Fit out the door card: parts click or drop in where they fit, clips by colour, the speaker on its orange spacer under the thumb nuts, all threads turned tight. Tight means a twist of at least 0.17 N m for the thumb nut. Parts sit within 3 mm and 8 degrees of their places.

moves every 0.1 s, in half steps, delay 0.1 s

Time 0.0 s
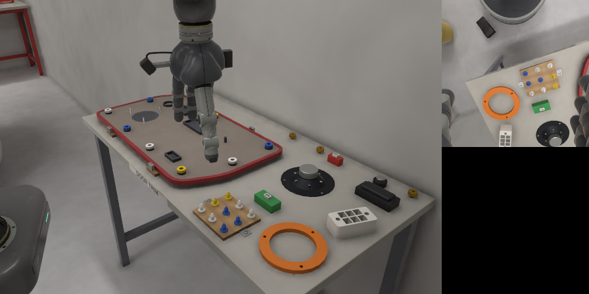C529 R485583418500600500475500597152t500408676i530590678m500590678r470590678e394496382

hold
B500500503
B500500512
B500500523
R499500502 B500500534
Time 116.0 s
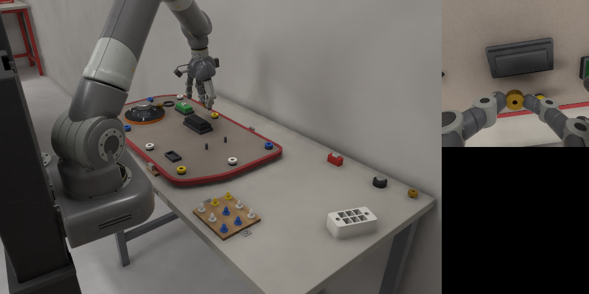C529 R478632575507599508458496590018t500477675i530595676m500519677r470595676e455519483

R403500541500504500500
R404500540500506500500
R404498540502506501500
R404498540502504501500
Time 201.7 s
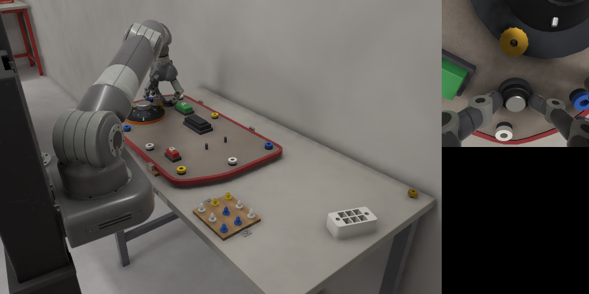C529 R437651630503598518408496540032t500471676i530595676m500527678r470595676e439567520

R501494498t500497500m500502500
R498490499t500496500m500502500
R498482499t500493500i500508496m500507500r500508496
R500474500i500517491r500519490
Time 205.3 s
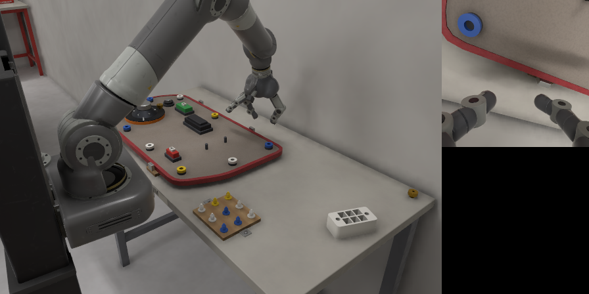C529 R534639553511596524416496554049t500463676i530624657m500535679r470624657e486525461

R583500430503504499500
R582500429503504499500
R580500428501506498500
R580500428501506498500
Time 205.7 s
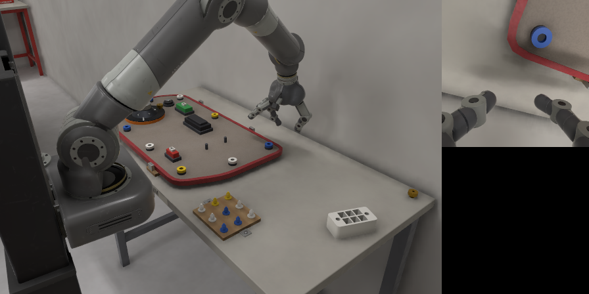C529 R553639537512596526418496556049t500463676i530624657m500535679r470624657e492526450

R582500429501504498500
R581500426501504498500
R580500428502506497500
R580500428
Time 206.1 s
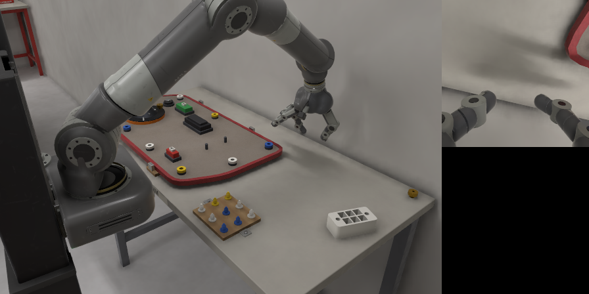C529 R571639521514595526420496559049t500463676i530624657m500535679r470624657e497529441

R581500426503504499500
R579502425503506499500
R579500425
R578500427502504497500
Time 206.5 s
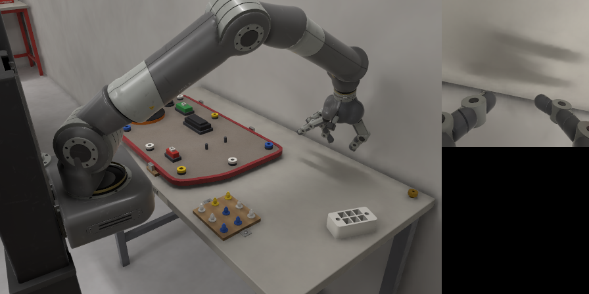C529 R589639504516595527422495562049t500463676i530624657m500535679r470624657e503535433

R579502425502506497500
R578500423501506498500
R578500427501504498500
R578504427502504497500
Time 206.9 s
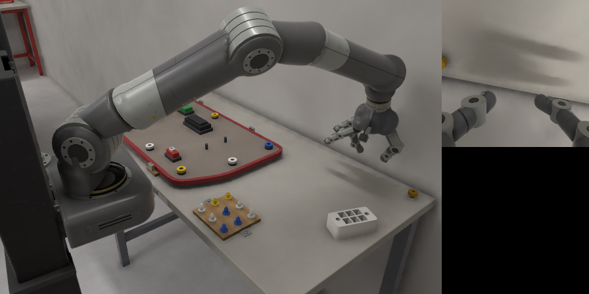C529 R607639487518594528424495565049t500463676i530624657m500535679r470624657e509543427

R577512426502504497500
R573520429501506498500
R563534442501504498500
R547544458
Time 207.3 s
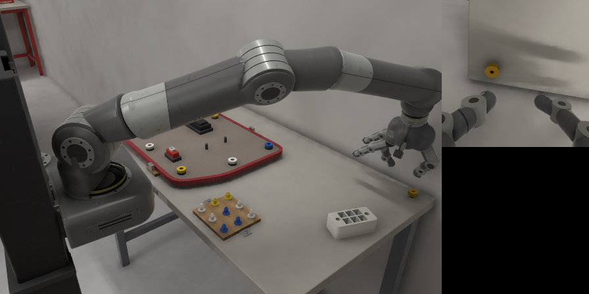C529 R623643471520594529426495567049t500463676i530624657m500535679r470624657e516557424

R528542475499502497500
R513534489
R504518498
R500506500501502498500
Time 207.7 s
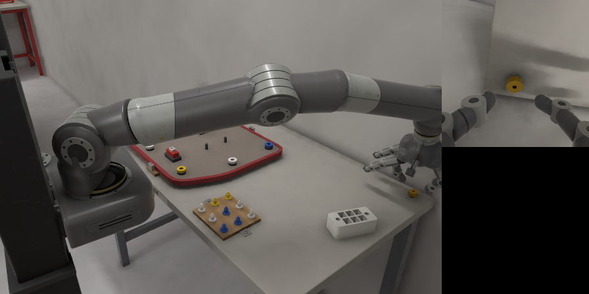C529 R628651467520594528426496567049t500463676i530624657m500535679r470624657e519569425

R500500500
hold
Rt500504500m500495500
R499510502t500505500m500494500
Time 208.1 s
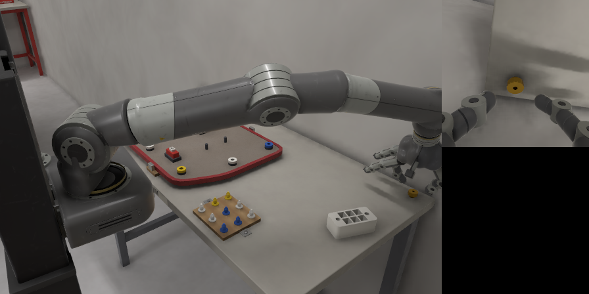C529 R629651467521593529427496568049t500463676i530624657m500535679r470624657e519569424

R499518502t500505500m500494500
R499522502t500505500m500494500
R499522502t500505500m500494500
R500518500t500505500m500494500
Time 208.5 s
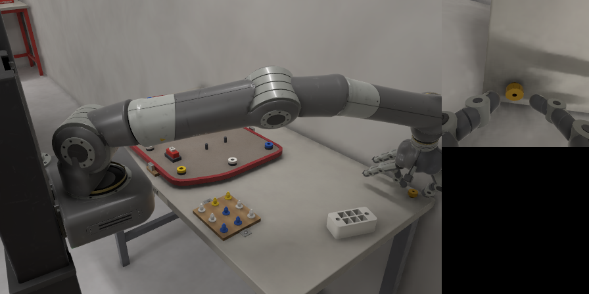C529 R628655467521593529427496568036t500469676i530624657m500528679r470624657e520570424

R500512500t500505500m500494500
R500508500t500505500m500494500
Rt500505500m500494500
R500502500t500505500m500494500
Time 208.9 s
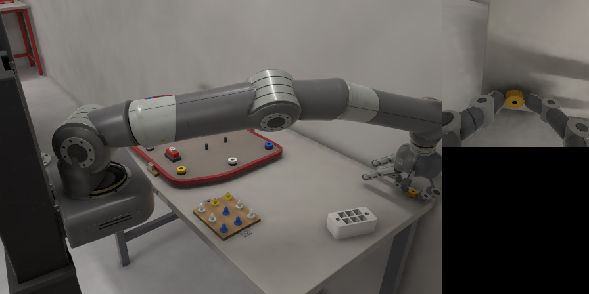C529 R628658467521593529427496568023t500474676i530624657m500521679r470624657e520572424

Rt500501500m500498499
Rt500506498i500497502m500488495r500499501
Rt500513495i500493506m500478490r500495504
Rt500519492i500492506m500471486r500492507
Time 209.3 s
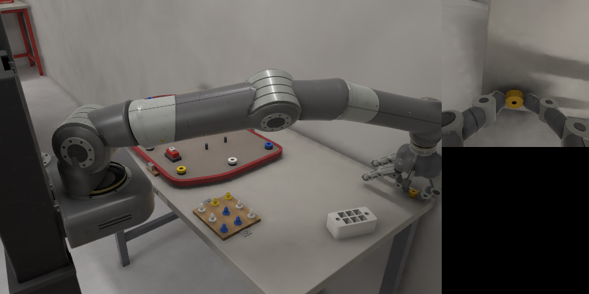C529 R628658467521593529427496568019t500476676i530623658m500519678r470624658e520572424

R498498499i500492506r500492506
R497486501i500492506m500472487r500492506
R491470504t500518493i500492505r500492506
R467466513i500492505r500492505
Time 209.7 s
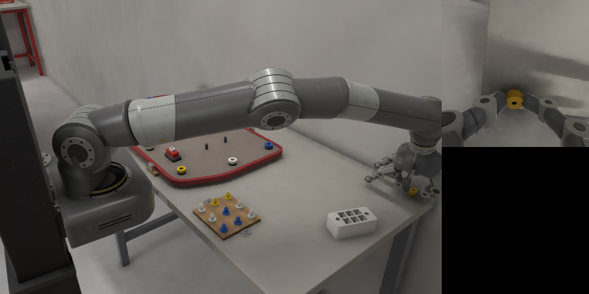C529 R628656467521593529427496568017t500477675i530613666m500518678r470614666e520571424

R441470524i500492505r500492505
R422478532i500493504r500492505e466412471
R411484535i500493504r500492505e463418477
R405488538i500493504r500493504e460422486
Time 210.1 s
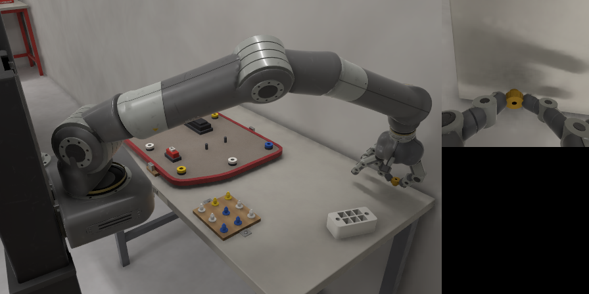C529 R614651473522593529427496568017t500477675i530604671m500518678r470605672e514554419

R401490540e459426495
R398494541i500494503e460432502
R398496541499498502500e458438509
R398494541
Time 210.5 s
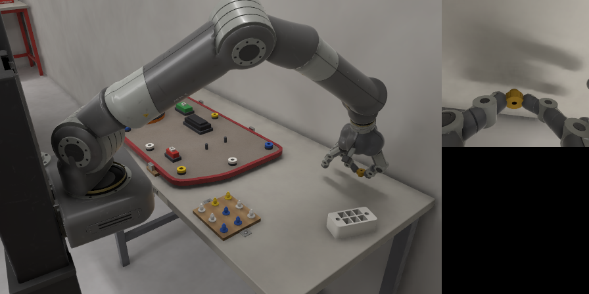C529 R592649482522593529427497568017t500477675i530597675m500518678r470599675e504537418

R399492544r500498500
R399494544
R402494543r500498501
R401494545501492503500r500498501
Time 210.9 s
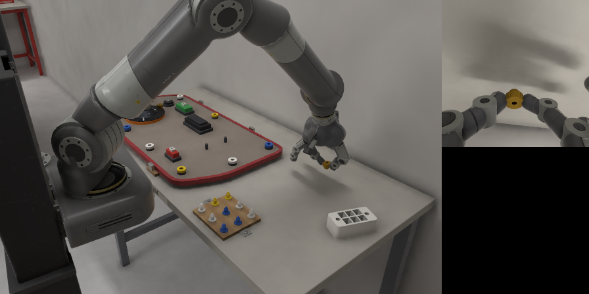C529 R569648492522593528426497568017t500477675i530595676m500518678r470597675e494524422

R402494543499486502500
R404494544499480502500
R404494547499472502500
R404494547501470503500
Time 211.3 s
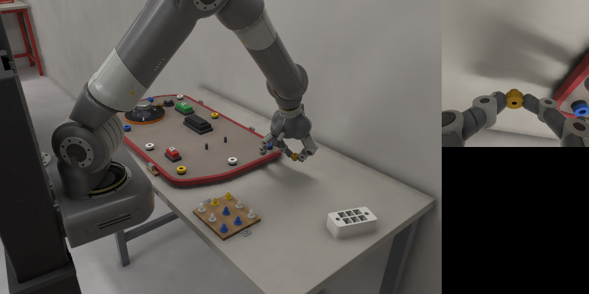C529 R547646502518594530419497558017t500477675i530595676m500518678r470595676e485516426

R404494547502470501500
R405492550500470500500
R404494551499470502500
R406494552501470503500
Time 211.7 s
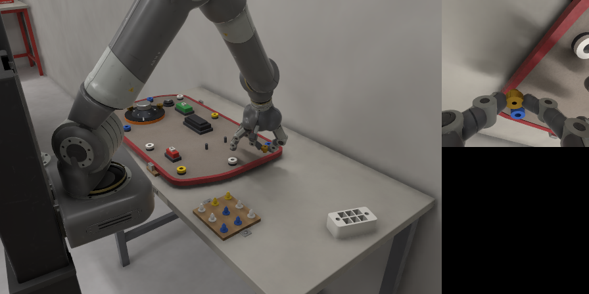C529 R525645513511594534408497538017t500477675i530595676m500518678r470595676e481513428

R409494552502472501500
R409494552500472500500
R407494555499470502500
R407494555501470503500
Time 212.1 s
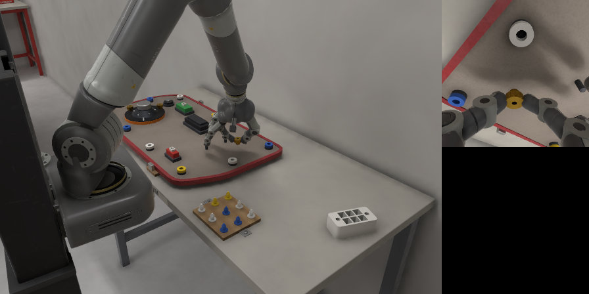C529 R504644525503594535401497516017t500477675i530595676m500518678r470595676e478511432

R408494556502470501500
R408494556500470500500
R409494559499470502500
R411492560501470503500
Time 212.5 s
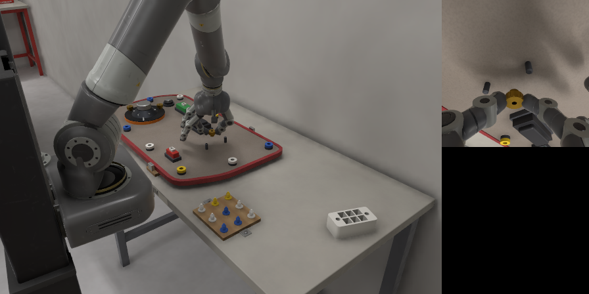C529 R483642538494594534400497493017t500477675i530595676m500518678r470595676e477511440

R412492558502470501500
R411494560502470501500
R410494561500470500500
R413492563500470500500
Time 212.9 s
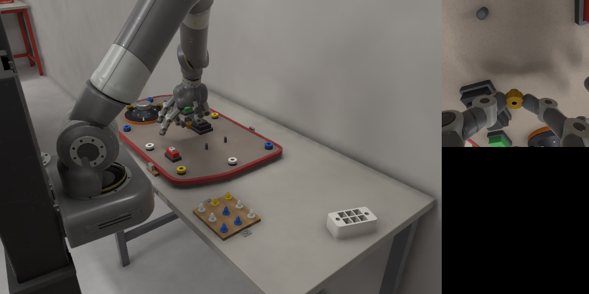C529 R463641551486594532405496470017t500477675i530595676m500518678r470595676e478514450

R413492563502470501500
R413494561502470501500
R413494561500470500500
R413494563500470500500
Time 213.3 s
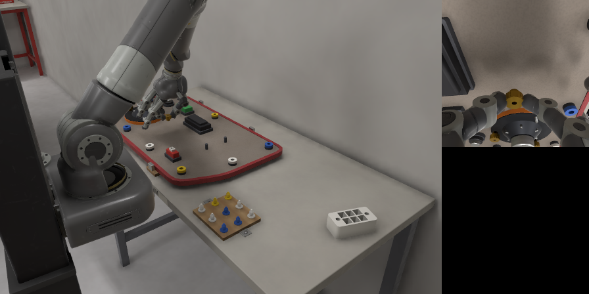C529 R443640565479594528415496448017t500477675i530595676m500518678r470595676e479520464

R415496564502472501500
R423502558502474501500
R433508549502478501500
R452514535502484501500
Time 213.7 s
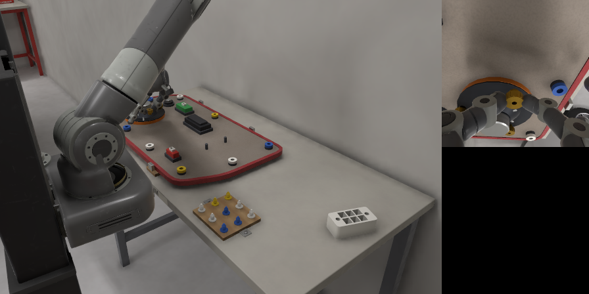C529 R425640579473594522428496431017t500477675i530595676m500518678r470595676e476529479

R472518521502490501500
R488512509
R498504503
hold
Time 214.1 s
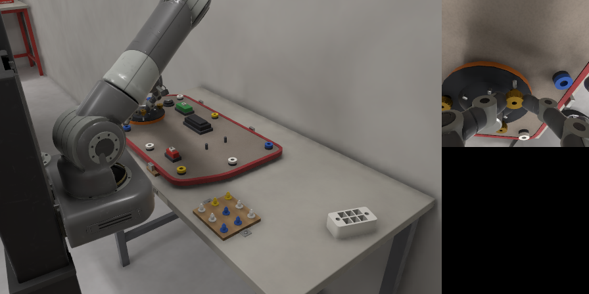C529 R419643583471593521432496426017t500477675i530595676m500518678r470595676e474534487

hold
R499504497500500500500
R499508497
R500512500
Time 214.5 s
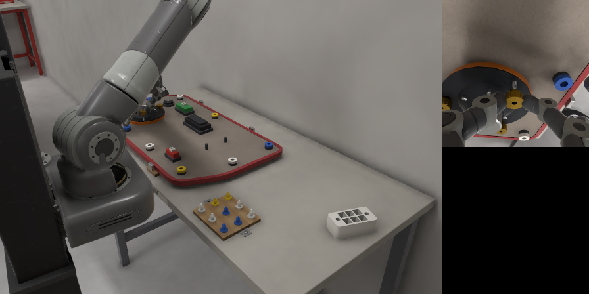C529 R419644583471593521432496427017t500477675i530595676m500518678r470595676e475534487

R500512500
R500512500
R500510500
R500506500
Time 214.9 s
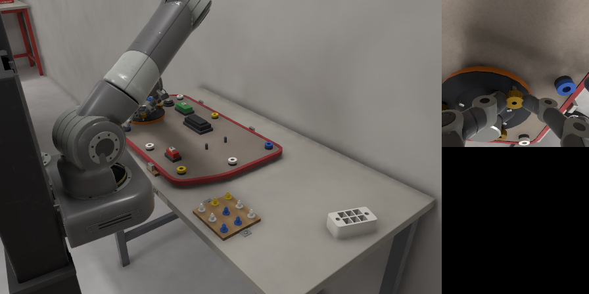C529 R419646583471593521432496427017t500477675i530595676m500518678r470595676e475535488

R501504498
hold
hold
R500500500498500499500t500514495m500479491
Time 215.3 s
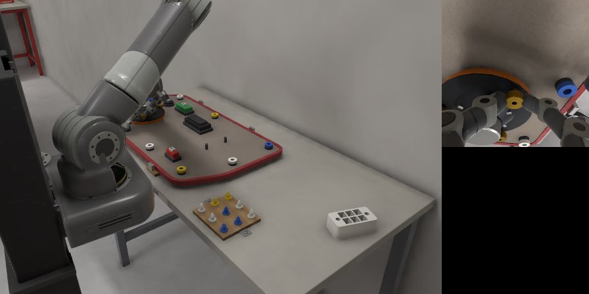C529 R419647583471593521432496427017t500477675i530595676m500518678r470595676e475536488

R500498500t500505499m500492498
Rt500499500m500501500
R500498500498500499500t500498500m500502500
R499498502493500489500t500497499m500503499
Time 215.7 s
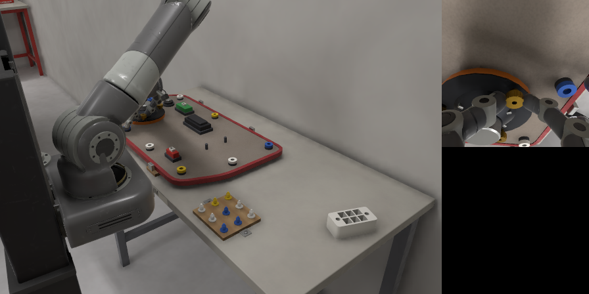C529 R419647583472594520432495427020t500476676i530595676m500520678r470595676e474536489

R498496503487500479500t500497499m500503499
R494492503483500474500t500498500
R496490502483500474500t500500501m500501500
R496492502483500474500i500511495m500503500r500511494
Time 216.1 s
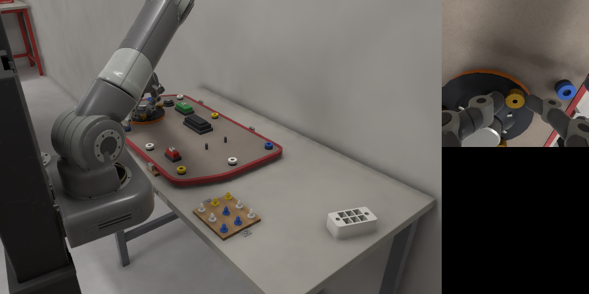C529 R419646583486599510432498427026t500473675i530595676m500523677r470595676e465534494

R496492502482506476500t500500501i500520489r500517491
R496494502488526484500t500499500i500520488r500517490
R497498501497546494500i500516489m500501501r500516489
R501498498498554499500i500511491r500513490
